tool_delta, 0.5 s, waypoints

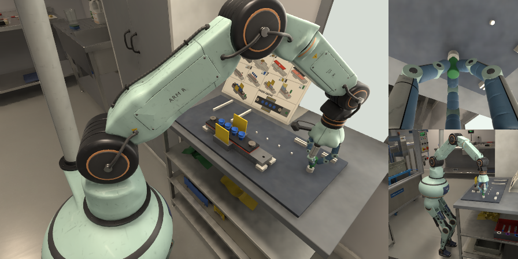R 391 529 503, 0 100 0, 78 0 62, 11, tips 0 -14 146, 11 7 146, -13 7 146. Base. Camera 597, -1 62 79, 100 2 0

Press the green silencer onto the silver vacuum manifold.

R556459473499498501489t500519489i475486482m525486482
